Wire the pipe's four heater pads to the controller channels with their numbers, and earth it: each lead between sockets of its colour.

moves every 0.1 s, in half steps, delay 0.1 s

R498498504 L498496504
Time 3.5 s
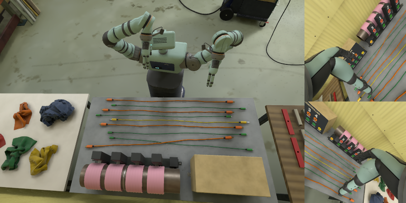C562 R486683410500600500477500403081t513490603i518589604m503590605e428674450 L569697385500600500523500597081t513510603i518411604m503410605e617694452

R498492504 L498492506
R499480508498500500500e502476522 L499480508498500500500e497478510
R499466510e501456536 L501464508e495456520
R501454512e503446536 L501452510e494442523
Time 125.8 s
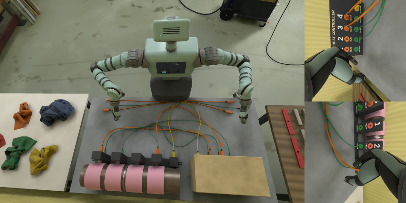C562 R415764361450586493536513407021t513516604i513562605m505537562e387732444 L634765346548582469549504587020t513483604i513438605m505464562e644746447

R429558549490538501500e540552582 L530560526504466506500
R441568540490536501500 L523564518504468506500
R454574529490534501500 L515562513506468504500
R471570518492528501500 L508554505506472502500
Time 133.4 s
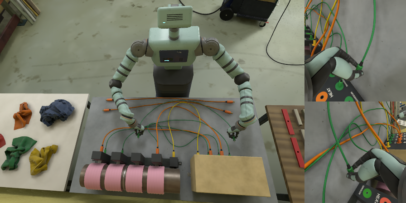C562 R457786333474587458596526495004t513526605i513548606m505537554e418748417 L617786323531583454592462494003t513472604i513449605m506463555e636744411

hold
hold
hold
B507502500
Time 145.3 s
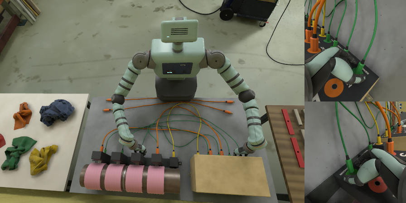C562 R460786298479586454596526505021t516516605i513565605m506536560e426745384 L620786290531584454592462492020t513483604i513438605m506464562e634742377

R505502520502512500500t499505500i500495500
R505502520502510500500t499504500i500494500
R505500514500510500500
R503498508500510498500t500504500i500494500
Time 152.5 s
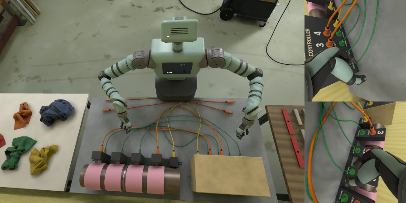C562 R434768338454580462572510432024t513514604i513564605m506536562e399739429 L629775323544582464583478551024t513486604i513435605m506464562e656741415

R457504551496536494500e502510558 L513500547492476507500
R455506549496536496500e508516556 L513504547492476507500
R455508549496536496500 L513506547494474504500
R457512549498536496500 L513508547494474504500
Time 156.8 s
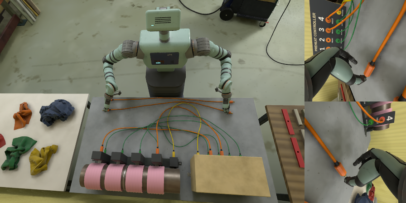C562 R389788388447585504493500400024t513514604i513564605m506536562e394757481 L619789373549585480537500593024t513486604i513435605m506464562e624758473

R508530503500484500500i500494500 L500528506
R504526502500488500500i500494500 L500526502500502500500t500496500i500505500
R502520500500492500500t500504500i500494500 L500520500t500496500i500505500
R502516500i500494500 L500514500i500505500
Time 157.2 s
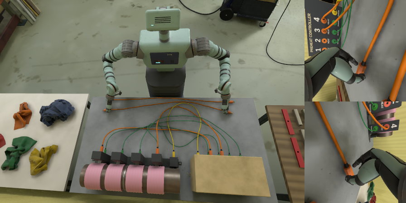C562 R390795389447585498504500400016t513518604i513558606m506536562e393755483 L619796374549585479539500592017t513481604i513441605m506464562e622759475

R500508500t500503500i500494500 L500508500t500497500i500505500
Rt500504500i500494500 Lt500497500i500505500
R500498500t500504500i501494500 Lt500496500i500505500
Rt500504500i501494500 Li500506500
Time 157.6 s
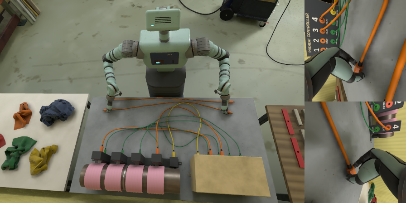C562 R390797389447585498505500400010t513522604i513552606m506536562e394756484 L619797374549585479539500592010t513478604i513446606m506464562e622760475

Ri501495498 Lt499499500i500506500
Rt501509498i502490496m500500498 Lt500496499i501506498
R500496500t501514496i502485494m500500497 L500496500t501490497i502510496m500500498
R502480500t501515495 L500486500t502484495i503514494m500500497
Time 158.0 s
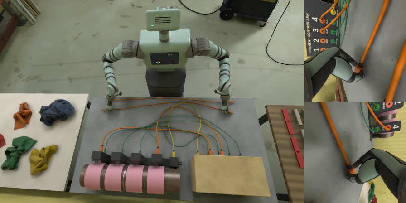C562 R390797389447585498505500400008t513522605i514549605m506537561e394756484 L619797374549585479539500592009t513478605i513450606m506464562e622760475

R508464497500498500500t501516495i502485494m500500497 L500474498500502500500i502513495
R515458491502490500500t502516495m500500497 L500468496506508498500t501484496i502514495m500500497
R523454486504482502500 L499464492512516495500t501485496m500500497
R535452480504474504500t502515496m500500497 L501458486516522493500
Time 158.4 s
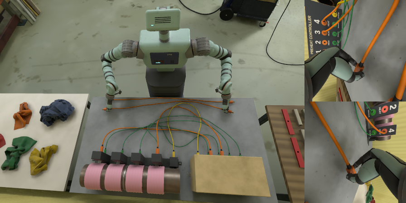C562 R393790387447585496510501400007t513523604i513549605m506537557e392754482 L619792373549585480543497590007t513476604i513450605m506463558e625757474

R544454473506470502500 L501456480520526493500
R550460469506466502500 L500456474520528493500m500500497
R554462464506464502500m500500498 L500458468520528495500
R556466462508464501500 L498460464518528495500e530446436
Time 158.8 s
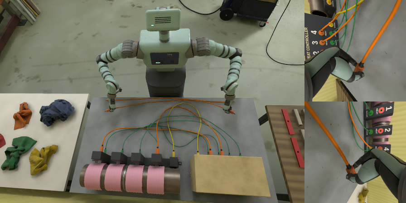C562 R403781381447584487533506406008t513523604i513549605m506537555e386748474 L619783368550585482560482578007t513476604i513449605m506463556e636744463

R558470462508466503500 L497462462518530495500
R560474462506466502500m500501499 L499466460516530495500m500499498
R559476460506464502500 L499470458514530495500
R559478458506464502500 L499474456512530497500
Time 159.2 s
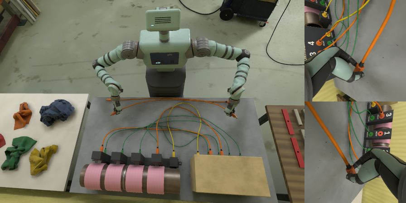C562 R416775371450583478556512418008t513523604i513549605m506537553e382744460 L619776359550585481574470559007t513476604i513449605m506463553e642732449

R559480458506464502500 L499476456510530497500
R559480458506464502500 L499478454508530497500
R559482458508464499500 L499480454506530498500
R559486456508464501500 L499484454504528496500
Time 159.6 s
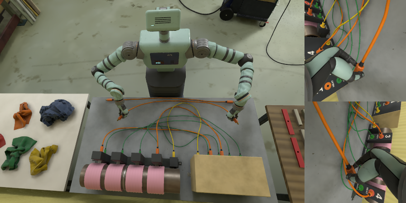C562 R430771361455584469576518438008t513523604i513549605m506538553e383742444 L619771348547585477585464538007t513476604i513449605m506462553e641728436

R557488456506464502500e529510430 L499486454502528496500
R557488454506464502500 L497488452500530496500
R555490454506464502500 L497490452498530496500
R553492450506464502500 L499492452498530494500
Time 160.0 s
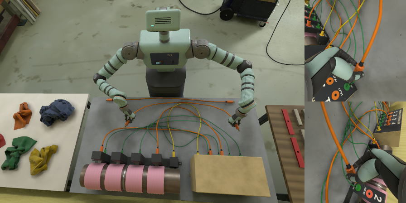C562 R443769351463585463590523462008t514523604i513549605m506538553e389743427 L618769337543584468590461518007t513476604i513449605m506462553e637730424

R551494450506466502500 L497496454497528492500
R545496451506468502500 L497498458496526494500
R537498451504470502500 L497500462496524494500
R525502454502478500500 L498502466496518494500
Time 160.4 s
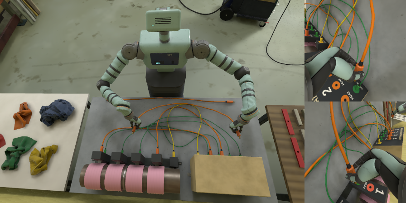C562 R454769339471586459596526487008t514523604i513549605m506538553e398742413 L618769326538582457590457499007t514475604i513449605m506462553e632732414

R515504461502488500500 L496502472498512496500
R506502478500494500500 L497500486
hold
hold
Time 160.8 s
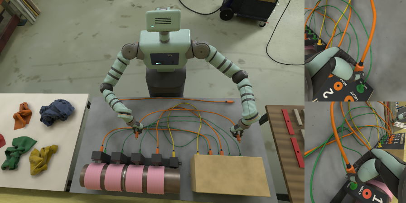C562 R457770331475587458596526496008t514523604i513549605m506538553e404741406 L618771320537581454589455493007t514475604i513449605m506462553e628733408

R498496504500500500500 L498494504498500500500
hold
hold
B505501500
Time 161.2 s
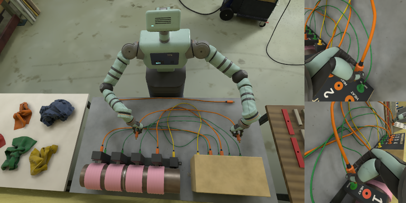C562 R457770331475587457596526496008t514523604i513549605m506538553e405741405 L618770321537580453589455493007t514475604i513449605m506462553e628734408

Rt500516495 B517504500
R500498498 B531508500
B539510500
L503508486 B539510500
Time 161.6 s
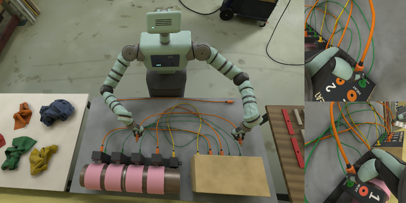C562 R459769323475587457597526496008t514523604i513549605m506538553e406741398 L619769313537580452589455493007t514475604i513449605m506462553e629734401

B532508500
B518504499
hold
hold
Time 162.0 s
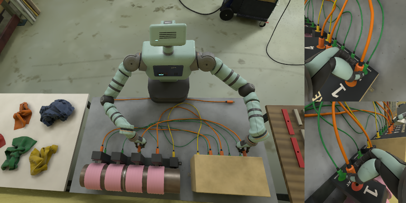C562 R461771308475587458596526496008t514523604i513549605m506538553e408741385 L621772297536581454589455493007t514475604i513449605m506462553e632734388

Rt499515495
hold
hold
hold
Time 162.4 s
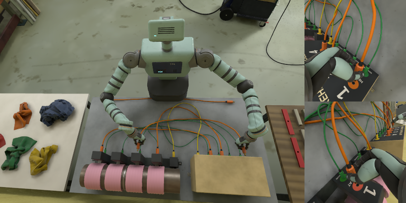C562 R460770312475587457596526496008t513523604i513549605m506538553e408741385 L621770301537580453589455493007t514475604i513449605m506462553e631734388

hold
hold
hold
hold
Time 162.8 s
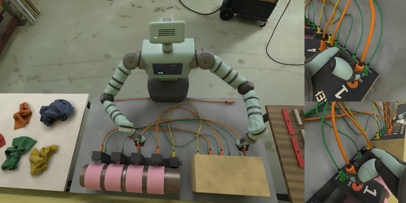C562 R461770311475587457596526496008t513523604i513549605m506538553e408741385 L621770300537580453589455493007t514475604i513449605m506462553e631734387

hold
hold
R500498494 L498498496
R499498490 L495496492
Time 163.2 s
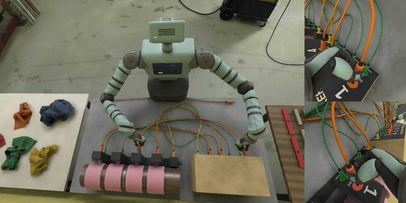C562 R461770310475587458596526496008t513523604i513549605m506538553e408741385 L621771299537580453589455493007t514475604i513449605m506462553e631734387

R499498490 L493496490
R499498490 L495496492
R499498490 L495496490
R499496490 L497496490t499486495i503515494
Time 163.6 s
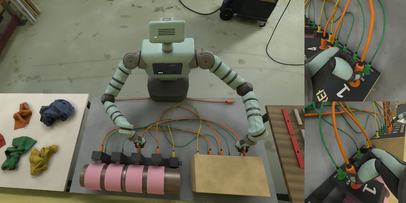C562 R461770307475587458596526496008t513523604i513549605m506538553e410741383 L620771297537580453589455493007t514475604i513449605m506462553e629734385

R497496492 L500496494498504500500
R498496494500498500500 L502496496498506500500
R498498494 L502498496498508500500
R495498492498498500500 L501498492498510500500
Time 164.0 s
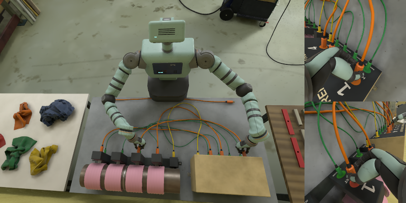C562 R461770306475587457597526497008t514523604i513550605m506538553e411741382 L620770295535580451589455491007t515475604i515449606m506462553e628734383

R495498490 L499498490
R495500488 L497498490
R495500492
Rt497515496 L498496496
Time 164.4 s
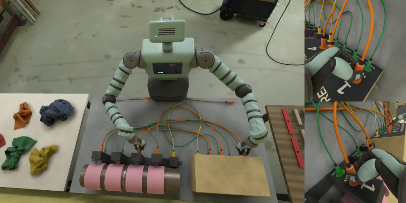C562 R461770304475587457597526497007t515524604i513550605m506538553e412740381 L621771294533580450589456488007t515475604i515449606m506462553e627734382

hold
hold
R491498489500496500500t497518494i503481492 L499496490t497484495i501519492
R489498483500492502500t498526489i505473486 L499496484500500496500t499475490i504527486
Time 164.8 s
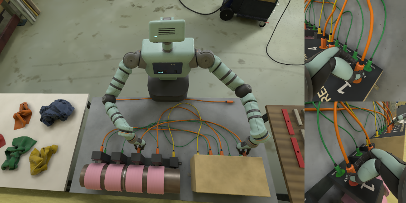C562 R461770304476587457597526498007t515524604i513550605m506538553e412740381 L621771294533580449589456488007t516475604i515449606m506462553e627734381

R493498482501494516500t499528488i504471485 L497496482499500482500t499474489i505529485
R499502486502498526500i497472485 L495498482498500474500
R497500486500500504500 L499498486500500496500
R493498486498500478500 L503496488502500522500
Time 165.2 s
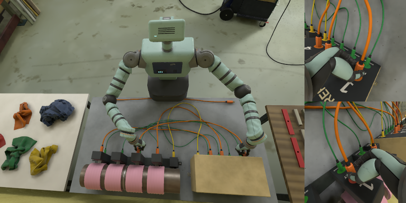C562 R460770303468584457593536501006t516526604i515551606m506538553e414738378 L621770292541575449583446488006t516474604i514449605m506462552e625733379

R489498487498500466500 L505496490500500534500
R487498487496500466500 L503498488500500532500
R493500488497500492500 L499498488500500506500t497476490
R499502490502500522500t499525490i504470484 L495500488498500478500t500475489
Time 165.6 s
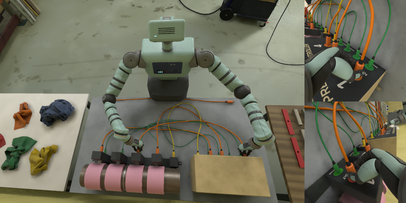C562 R459770302487588455599515501006t515526603i515551606m506538553e412741382 L621770292525583450593464487005t516473603i514448606m506462552e624733378

R503502488502500536500 L493502486498500466500
R503500488502502534500 L493500486496500468500
R497500488500502506500 L499500488498500494500
R491500491499500480500 L503498488501500520500
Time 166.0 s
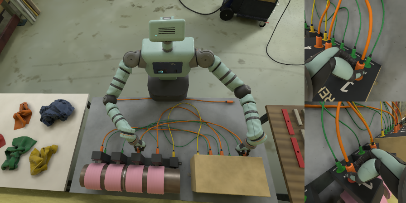C562 R460770302468584457593536501006t516525604i514550606m506538553e415737377 L620770291541575449583446488005t518474604i514449605m506462552e625733379

R494500496497500482500 L502498494501500518500
R498500500 L498500498
R498500498500500498500 L498500498500500502500
R498500498
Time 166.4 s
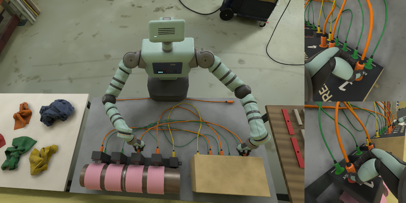C562 R460770302477586456596527501006t514525604i514550606m506538553e413739380 L621770292534579449588455487006t517474604i514449605m506462552e625733379

hold
hold
Rt500520492i504476489 L498498498t498480492i503522490
R498498500t500507498i501492497 L498498500t499493498i501508498
R498490504t500499500i500501500 L498492502t500501500i500499500
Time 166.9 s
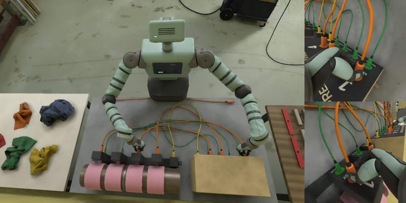C562 R460770302477587456596526501007t514525604i513550606m506538553e413739380 L621770292533580450588455487006t517474604i514448606m506462552e625733379

R497480508t500499500 L498484504t500501500i500499500
R491468519498502500500t500498500i500501500 L499474512498498500500t500502500i500499500
R484462531496506500500t500497500i500500499 L500466524496494502500t500502500i500499500
R477462542494514498500t500494500i500505499m500500501 L500462532490486505500t499506500i500496499m500500502
